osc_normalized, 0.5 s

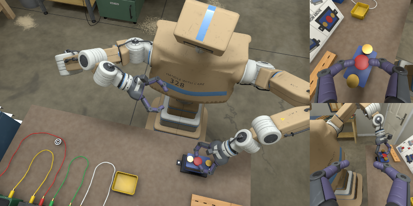R 279 -96 1162, -4 89 -46, 100 1 -8, 56, tips 0 -36 136, 0 36 136. L 438 83 973, 28 -56 -78, -89 -45 1, 30, tips 0 24 130, 0 -22 131. Base. Camera 647 -60 1853, -44 -9 -89, -22 97 1

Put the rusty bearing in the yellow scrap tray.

[-0.004, -0.004, 0.001, 0.000, 0.000, 0.000, 0.11, 0.000, 0.000, 0.000, 0.000, 0.000, 0.000, -0.002, 0.001, 0.009, 0.000, 0.000, 0.000, 0.77, 0.000, 0.012, 0.004, 0.000, -0.015, 0.013, 0.000, 0.000, 0.000]
